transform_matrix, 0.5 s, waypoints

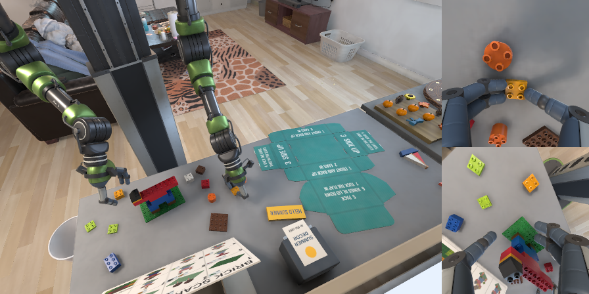R 253 -215 131, 1 6 -100, -77 64 3, 62, tips 0 -40 145, 12 39 146, -12 39 146. L 417 155 3, 0 -1 -100, 100 -1 0, 25, tips 0 21 130, 12 -21 131, -12 -21 131. Base. Camera 783 -97 735, -60 33 -73, 54 84 -6
right matrix: -0.638 -0.770 0.008 0.253 -0.769 0.637 0.058 -0.215 -0.050 0.030 -0.998 0.131; gripper: 0.062; thumb: 0.000 -0.040 0.145; index: 0.012 0.039 0.146; middle: -0.012 0.039 0.146
left matrix: 0.012 1.000 0.002 0.417 1.000 -0.012 -0.007 0.155 -0.007 0.002 -1.000 0.003; gripper: 0.025; thumb: 0.000 0.021 0.130; index: 0.012 -0.021 0.131; middle: -0.012 -0.021 0.131
base: 0.000 0.000 0.000

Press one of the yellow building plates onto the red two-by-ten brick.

right matrix: -0.999 -0.049 0.007 0.177 -0.049 0.999 0.006 -0.238 -0.007 0.005 -1.000 0.066; gripper: 0.063; thumb: 0.000 -0.041 0.146; index: 0.012 0.040 0.146
left matrix: 0.012 1.000 0.001 0.416 1.000 -0.012 -0.007 0.155 -0.007 0.001 -1.000 0.009; gripper: 0.006; thumb: 0.000 0.017 0.128; index: 0.012 -0.017 0.130; middle: -0.012 -0.017 0.130
